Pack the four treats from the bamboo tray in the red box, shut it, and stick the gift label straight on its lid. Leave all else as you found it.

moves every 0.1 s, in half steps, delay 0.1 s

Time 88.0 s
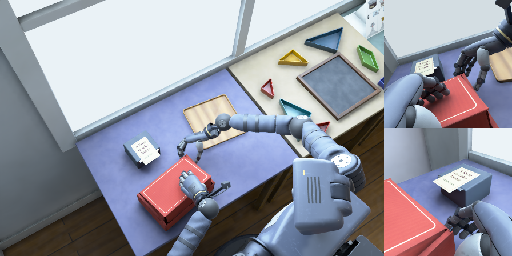C560 R505884430479574436405500531049t516514624i521577626m504580625r487580622l472582609e613828438 L513869396516593534568515428085t515503624i521405625m504402625r488401621l473405607e481838292

L505514497474500489500m500504500r499500500l499499500
Ri500501500 L506524496484500493500m500505500r499502500
Ri500503501 L506530496491500495500m500506500r499503500
L504528495r500504500
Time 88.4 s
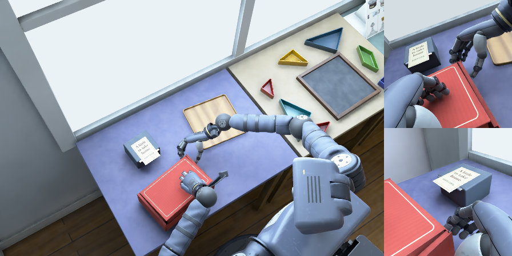C560 R505884430479574436405500531049t516514624i521576625m504580625r487580622l472582609e613828437 L515872395523596516569496427084t515502624i521405625m504403625r487399621l472404607e481838299

Ri500502500 L503522497m500503500r500505501
L503516499m500500501r500505501
Lm500498500r500506501
hold
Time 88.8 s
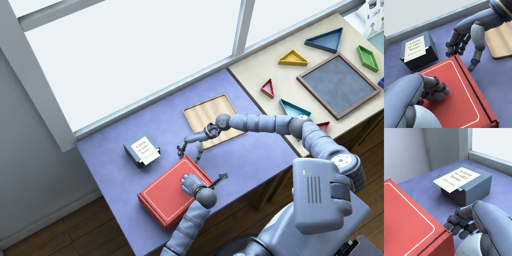C560 R505884430479574436405500531051t516514624i521579625m504580625r487580622l472582609e613828437 L515875394523596516569496427082t515502624i521405625m504406625r487400621l472404607e482838298

Lr500507501
Lr500507501
L503506499t500496500i500505500m500505500r500508501l500504502
R503494505 L503500499t500488500i500513500m500512500r500515501l500511502
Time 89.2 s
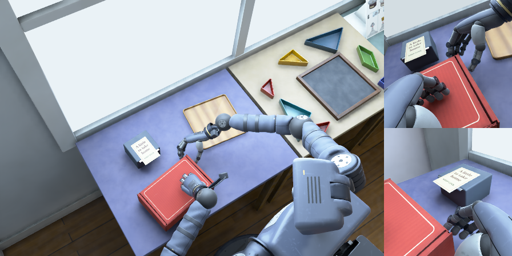C560 R505884430479574436405500531051t516514624i521579625m504580625r487580622l472582609e613828437 L515875395522596516569496427083t515502624i521405625m504405625r487401621l472404607e482839298

R507486511 L503490499t500488500i500513500m500512500r500514501l500511502
R513472519 L501472498t500489500i500513500m500512500r500513500l500512501
R517462525 L497454503500500500500t500489500i500512500m500512500r500512500l500512500e485484514
R522454528503500497500 L486448510503500505500t500490500i500512500m500512500r500512500l500512500e483478520
